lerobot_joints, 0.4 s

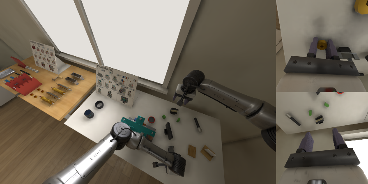R joints 88 37 -93 89 -91 86 -112, 581 -200 290, 0 0 -100, 27 96 0, 58. L joints 53 -13 -110 84 55 -78 17, 251 -187 15, 0 0 -100, 100 0 0, 27. Torso joints 458. Base. Camera 233 12 779, 59 9 -80, 16 -99 0
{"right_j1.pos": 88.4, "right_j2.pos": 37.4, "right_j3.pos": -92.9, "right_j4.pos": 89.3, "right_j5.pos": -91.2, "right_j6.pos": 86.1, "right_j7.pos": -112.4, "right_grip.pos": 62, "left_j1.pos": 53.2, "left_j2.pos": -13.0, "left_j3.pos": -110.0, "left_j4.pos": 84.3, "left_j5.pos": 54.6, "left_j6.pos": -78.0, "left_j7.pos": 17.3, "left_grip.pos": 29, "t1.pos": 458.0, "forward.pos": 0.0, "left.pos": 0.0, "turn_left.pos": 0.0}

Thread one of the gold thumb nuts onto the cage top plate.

{"right_j1.pos": 88.4, "right_j2.pos": 37.3, "right_j3.pos": -92.9, "right_j4.pos": 89.2, "right_j5.pos": -91.2, "right_j6.pos": 86.1, "right_j7.pos": -112.4, "right_grip.pos": 62, "left_j1.pos": 55.5, "left_j2.pos": -12.5, "left_j3.pos": -107.8, "left_j4.pos": 88.4, "left_j5.pos": 56.1, "left_j6.pos": -81.2, "left_j7.pos": 18.7, "left_grip.pos": 0, "t1.pos": 458.0, "forward.pos": -0.1, "left.pos": 0.1, "turn_left.pos": 0.0}
